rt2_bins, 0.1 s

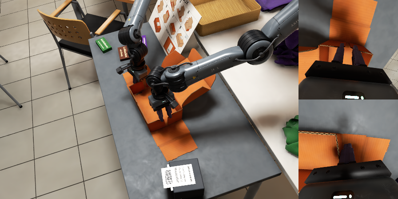R 538 -269 31, 17 -5 -98, -3 -100 4, 0. L 575 -13 79, 5 16 -99, 97 -26 1, 28. Base. Camera 959 528 1052, -32 -53 -79, -77 63 -11

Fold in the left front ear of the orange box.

0 132 139 128 128 128 125 241 128 128 128 128 128 128 174 128 128 128
